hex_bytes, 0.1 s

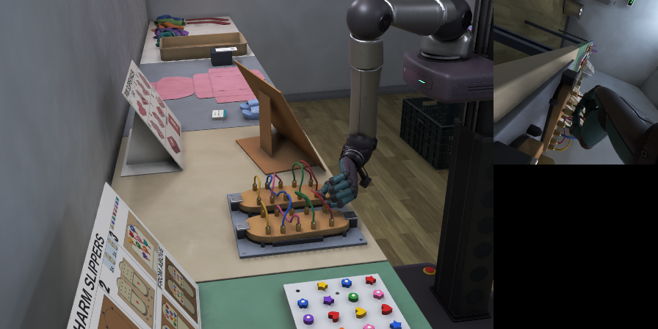R 153 627 1123, -87 34 -35, 37 -1 -93, 0, tips 17 40 105, 19 51 107, 7 45 65, -10 42 58, -22 41 52. Base. Camera 689, -2 42 91, 100 4 0

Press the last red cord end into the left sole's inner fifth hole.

800800800800800800F427F37F27FE7F38157FD80080B81F80080080080180181E800800800
